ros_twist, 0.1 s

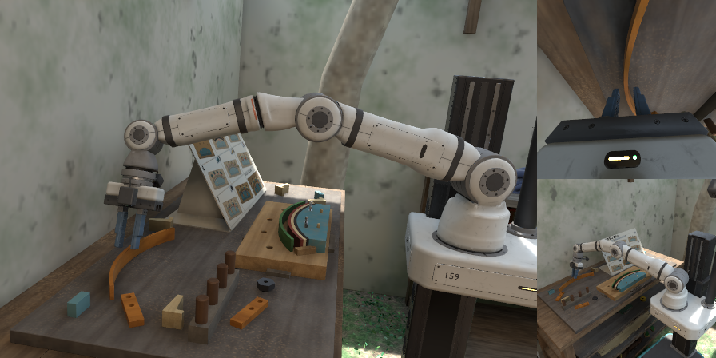R 363 -712 67, 36 3 -93, -9 100 -1, 24. Base. Camera 1165 -223 457, -94 -23 -25, -26 96 7

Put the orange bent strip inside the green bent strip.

twist: {linear: {x: -0.001, y: 0.003, z: -0.040}, angular: {x: 0.00, y: 0.00, z: 0.00}}
gripper: {position: 0.024}
cmd_vel: {linear: {x: 0.000, y: 0.000}, angular: {z: 0.00}}
